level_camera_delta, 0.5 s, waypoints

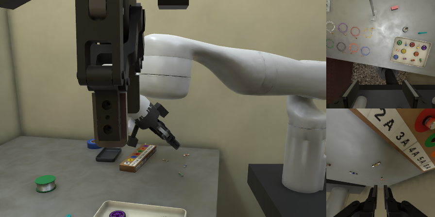R 27 311 862, 63 73 26, -38 0 93, 14. L -35 61 239, 0 100 0, 1 0 100, 85. Camera 368, 0 23 97, 100 0 0

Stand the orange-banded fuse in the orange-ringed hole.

R525529515509502477500 L500500500500500500500
